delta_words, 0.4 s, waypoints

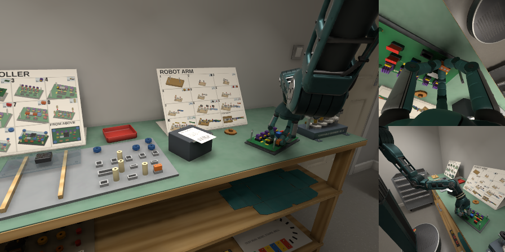R 354 326 718, -9 99 4, -74 -4 -67, 8, tips 0 -10 149, 12 7 150, -12 7 151. Base. Camera 365, 1 36 93, 100 -3 0

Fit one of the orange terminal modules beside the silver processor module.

R left 1 up 6 near 1 tipright 1 close 8t500508497i484491492m515491492 B499500500
